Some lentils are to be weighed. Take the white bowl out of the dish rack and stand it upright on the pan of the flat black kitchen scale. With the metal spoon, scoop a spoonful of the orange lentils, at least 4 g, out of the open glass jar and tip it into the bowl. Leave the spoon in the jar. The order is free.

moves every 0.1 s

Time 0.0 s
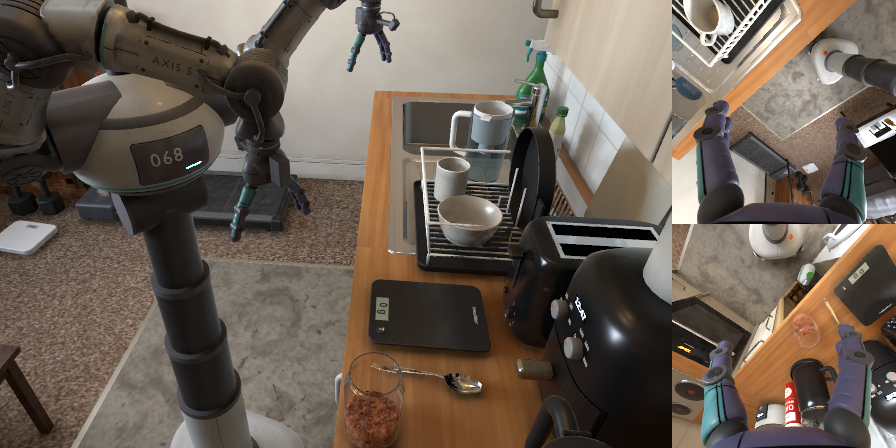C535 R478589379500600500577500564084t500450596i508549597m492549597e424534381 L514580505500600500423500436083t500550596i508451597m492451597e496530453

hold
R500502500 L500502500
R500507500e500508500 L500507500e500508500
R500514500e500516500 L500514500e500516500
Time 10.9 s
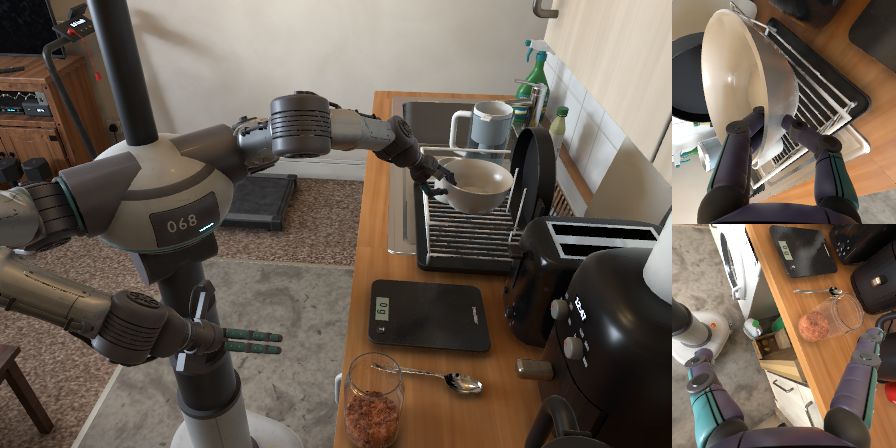C535 R467631364559567545580457459084t500437588i508564588m492564588e393576350 L550628457569571511434569468000t500502593i508493597m492494597e485575416

R494506493512514495500t500499500i500508493m500508493 L486501486500519500500
R494506493511514495500t500496497i500505495m500505495 L486501486500519500500
R494507493511513494500i500501498m500501498 L486500486500518499500
R494507493511513494500t500500499i500500499m500500499 L486500486500518499500t500479486i500528478
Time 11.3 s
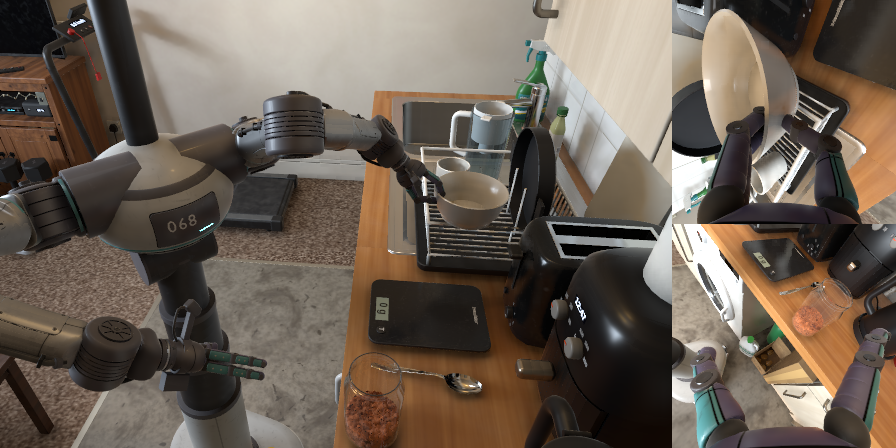C535 R465634361573554542566460436084t500438588i508566587m492566587e384585346 L544628450570571491428569488000t500502594i508493597m492494597e482575415

R493507493511513495500t500515507i500497502m500497502 L486501486500519500500
R493506494511513495500t500528510i500490506m500490506 L487503486500519500500
R494506494511513495500t500495497i500509492m500509492 L488507486500519499500e504505498
R495507494511513495500i500508493m500508493 L490512485500518499500
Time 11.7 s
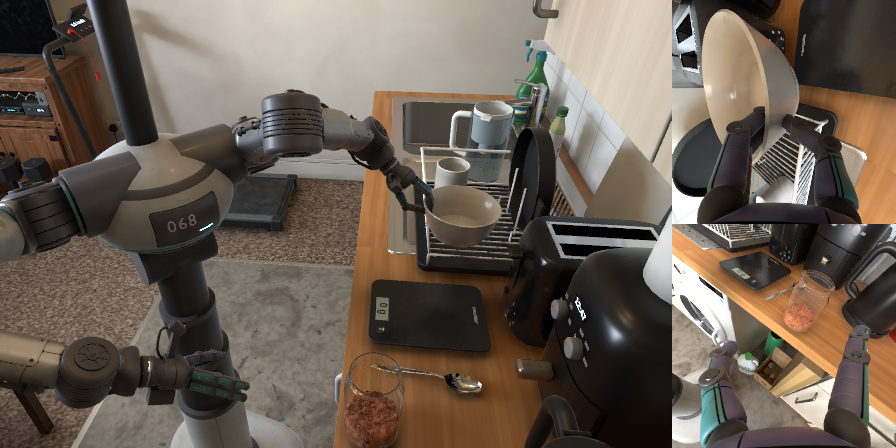C535 R462637357585541534548469418084t500455596i508559592m492559592e376595344 L539630444564571471428569510000t500503594i508493597m492494597e483575415

R495507494511513494500i500506494m500506494 L492519485500518500500
R494506493511514494500t500497498i500502498m500502498 L494524485499519500500
R494506494511513495500t500513507i500498502m500498502 L495528485499519500500
R494507494511513495500t500499499i500501499m500501499 L496530486500518499500t500480487m500527478
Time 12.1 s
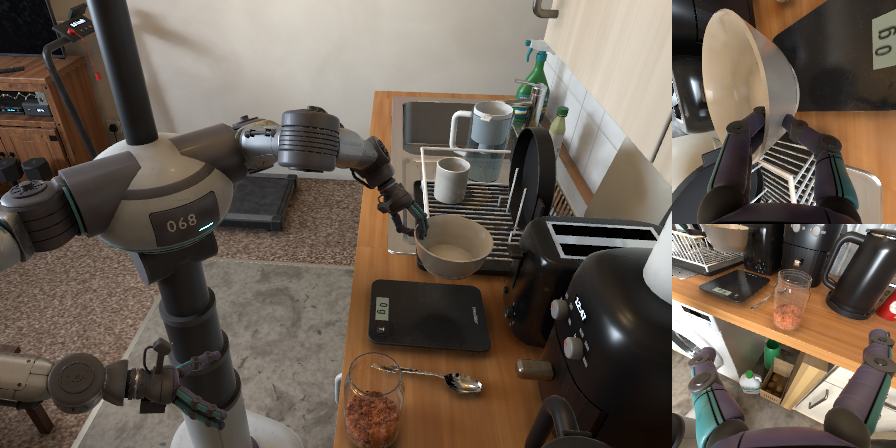C535 R460639355592530523530479407084t500439589i508566586m492566586e368607346 L536639437555571456433569527000t500503594i508493597m492494597e489582415

R495507494511513495500i500497501m500497501 L497528487500516499500
R495506494510512495500t500492495i500499500m500499500 L497523489499514500500
R495505495509510496500t500497498 L497516492499510500500
R496504496507509497500t500498499i500499501m500499501 L498510495500506500500
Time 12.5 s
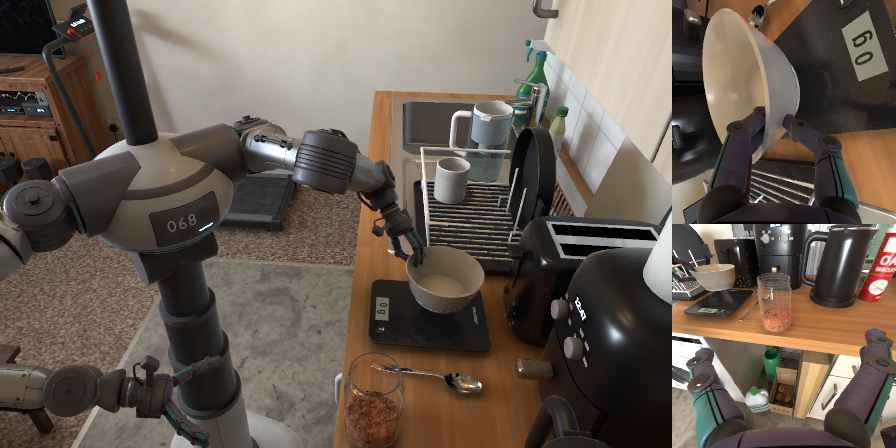C535 R458642352597521509511493401084t500438588i508564587m492564587e362620350 L535651431543571444440569542000t500503594i508494597m492494597e494590415

R497502497505506497500 L499504498
R498502498503504498500 L499500500499501499500
hold
hold
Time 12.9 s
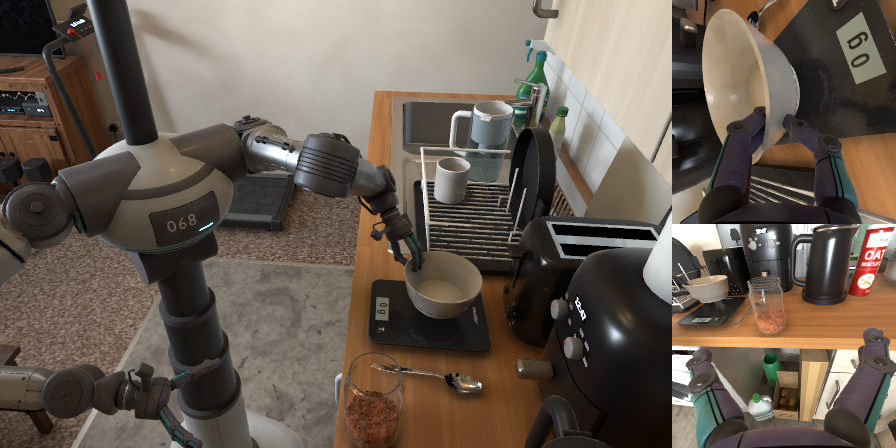C535 R457644350598518502502500400084t500436587i508563588m492563588e361625352 L534653430541571443443569544000t500503594i508494597m492494597e494591415

Li500528477
L500499500
hold
L500501500
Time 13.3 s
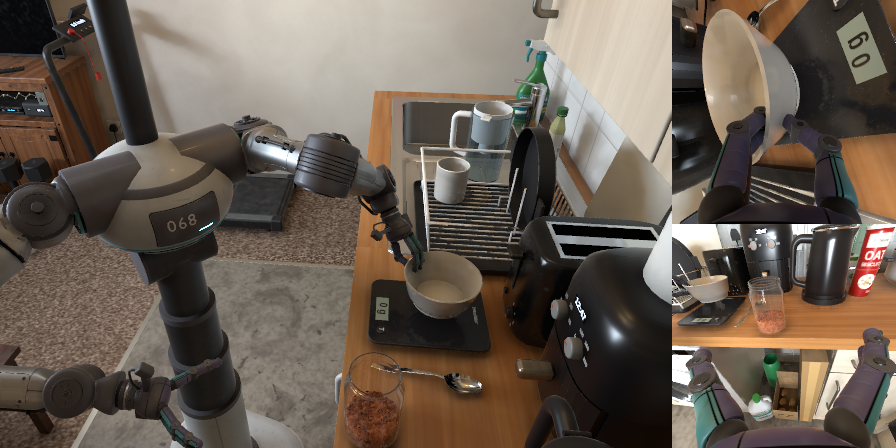C535 R457644350598518502503500400084t500436587i508563588m492563588e361625352 L534653430541571443443569544000t500503594i508494597m492494597e494591415

L500504501m500528477
L499508501
L499511501
L500512501499500499500e504513500
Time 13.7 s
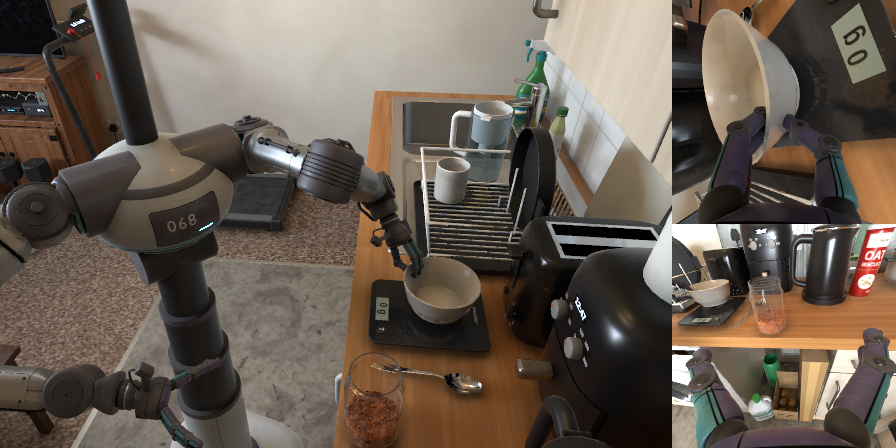C535 R457644350598518502503500400084t500436587i508563588m492563588e361625352 L534657431541571443443569544000t500503594i508494597m492494597e496593416

L499512500499501499500
L499509500
L500506500i500528476
L500504501
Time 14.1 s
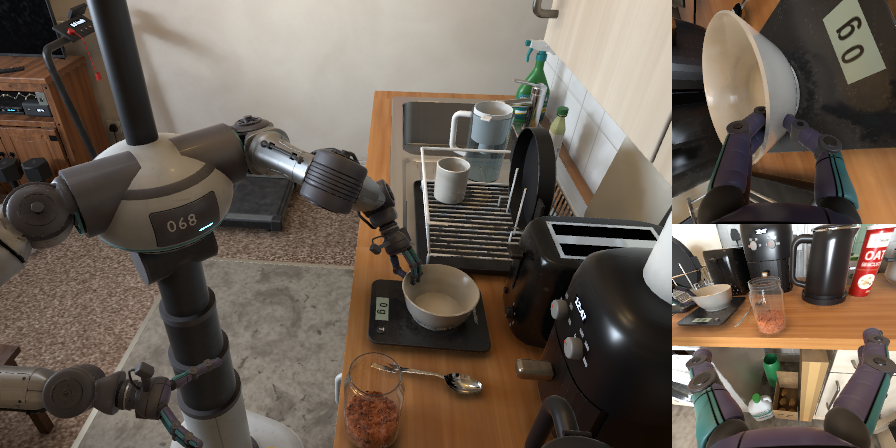C535 R457644350598518502503500400084t500436587i508563588m492563588e361625352 L534661430541570442443570544000t500503594i508494597m492494597e497598416

L500502501
hold
hold
L500500500500500500500t500489494i500517490m500516490
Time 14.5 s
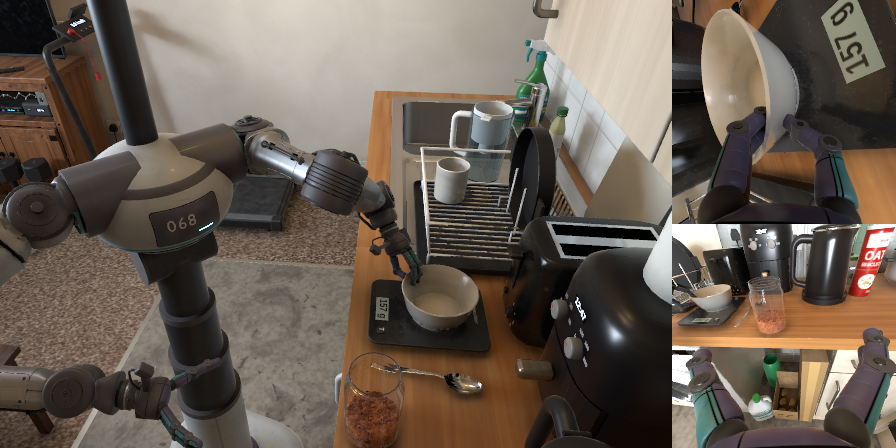C535 R457644350598518502503500400084t500436587i508563588m492563588e361625352 L534662431541570442443570544000t500503594i508494597m492494597e497598416

Lt500499500i500501500m500501500
Lt500501500i500499500m500499500
Lt500501500
Lt500501500i500500499m500500499
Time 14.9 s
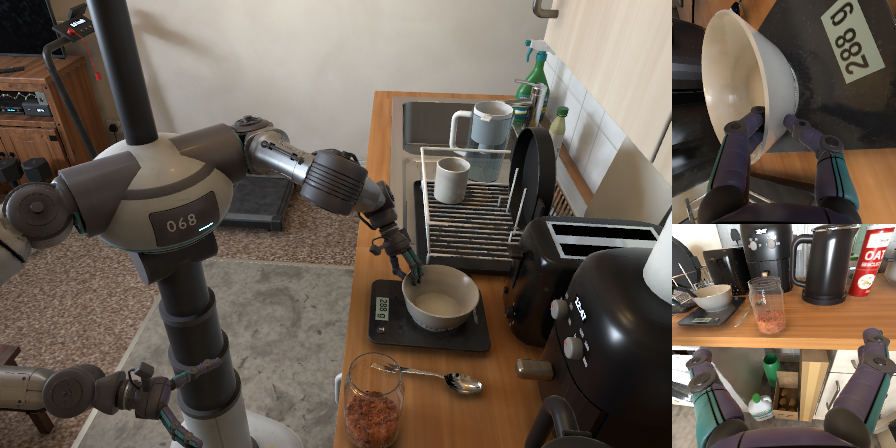C535 R457644351598518502503500400084t500436587i508563588m492563588e361625352 L534662431541570442443569544002t500504594i508491598m492492598e497598416

Lt500501500i500500499m500500499
Lt500505500i500496499m500496499
Lt500512501i500492499m500492499
Lt500516501i500489499m500488499
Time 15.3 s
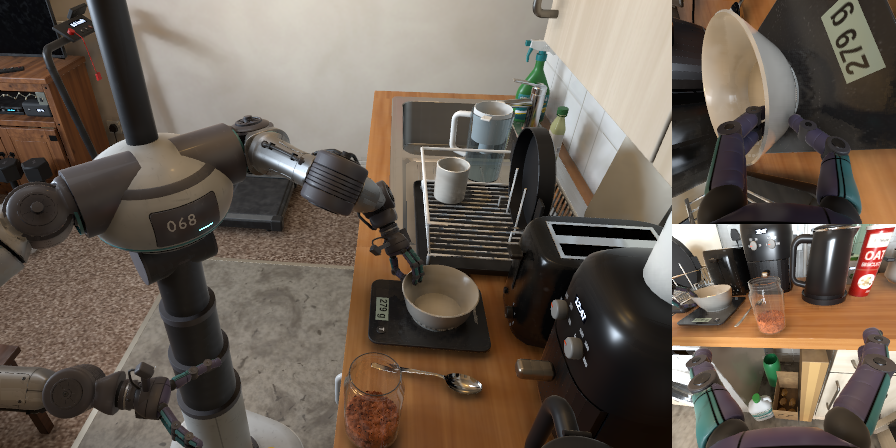C535 R457644350598518502503500400084t500436587i508563588m492563588e361625352 L534662430541570442443570544014t500512595i508487597m492487597e497598416

Lt500511501i500492500m500492500
hold
Li500499500
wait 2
L499497500
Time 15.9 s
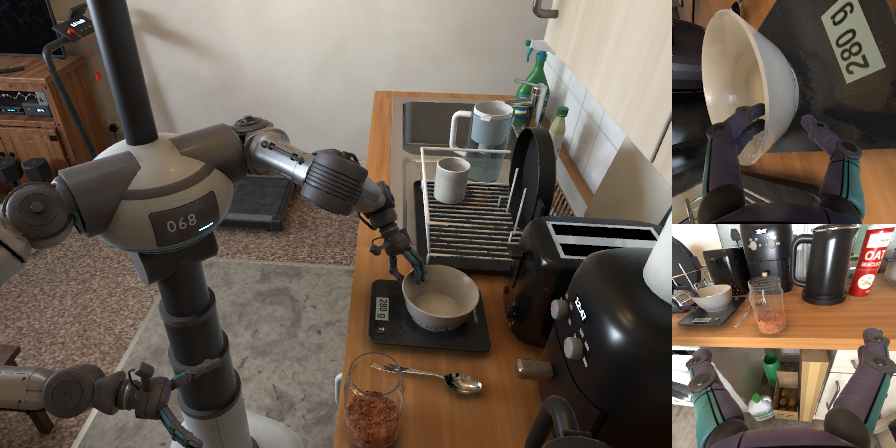C535 R457644350598518502503500400084t500436587i508563588m492563588e361625352 L534662431541570442443570544028t500520596i508481597m492481597e497598416

L499493501
L498488502
L498484502
L498481501501501500500
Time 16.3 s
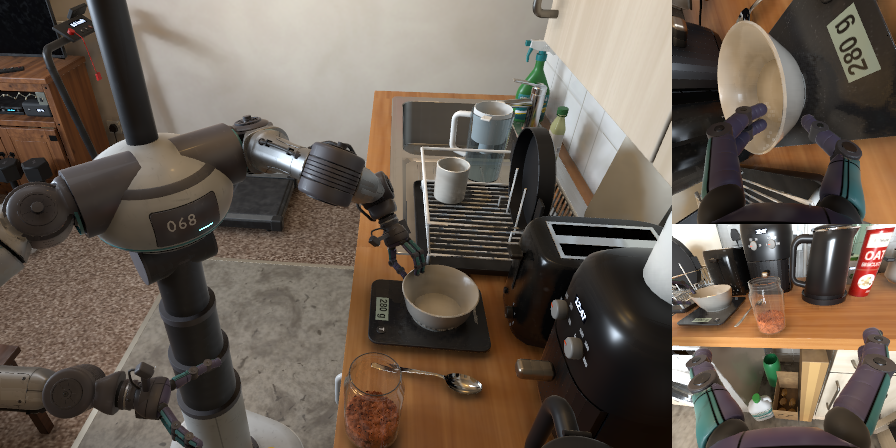C535 R457644350598518502503500400084t500436587i508563588m492563588e361625352 L534656431541570442443569544028t500520596i508481597m492481597e496594416

L496480499502502500500t500499500i500502500m500502500
L496481496504504500500t500498500
L496485492506507499500t500490497i500507498m500508498
L496491487508510499500t500499500i500501500m500501500
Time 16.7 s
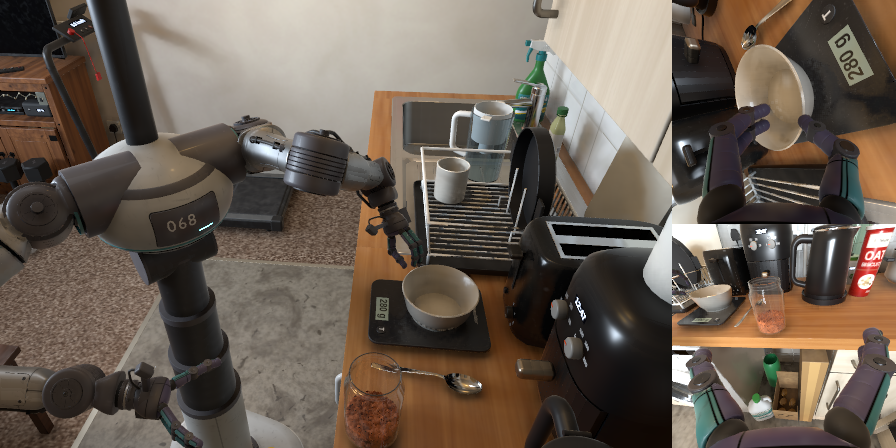C535 R457644350598518502503500400084t500436587i508563588m492563588e361625352 L532649429537574444448566554019t500515595i508485596m492485596e491589413

L496495483509512500500e483489494
L496498481510513499500e485484498
L495500479511514499500e484484498
L495500478512515499500e485485499
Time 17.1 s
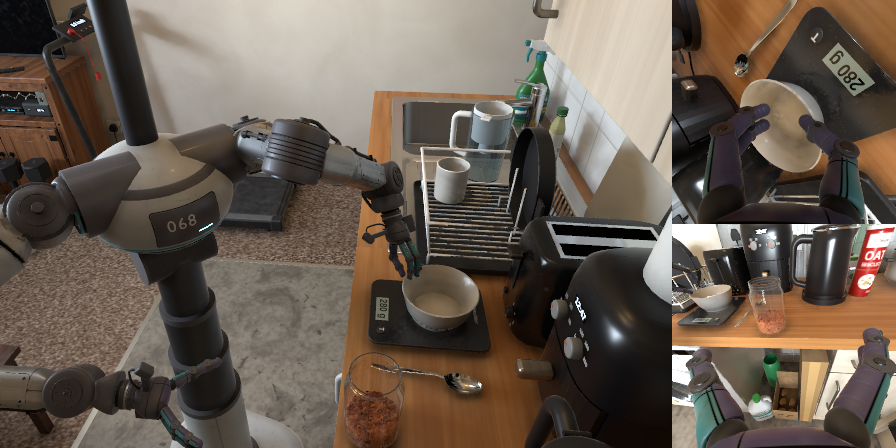C535 R457643351598518502503500400084t500436587i508563588m492563588e361625352 L530648421528582449460558571023t500518596i508483597m492483597e483583411

L495500479512515499500e486486500
L496501479512515499500e488488501
L496502479512515499500e490490501
L496502479512514499500e493493501
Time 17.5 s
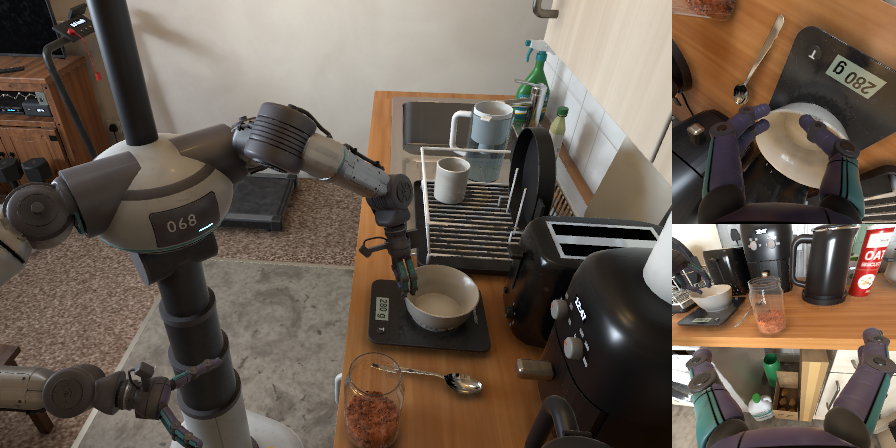C535 R457643350598518502503500400084t500436587i508563588m492563588e361625352 L528649410518591462482541589024t500518596i508483597m492483597e478578412

L496504479512514499500e495495501
L497506478512515499500e498499500
L498508478512515499500e500502499
L498509478511514499500e501506497
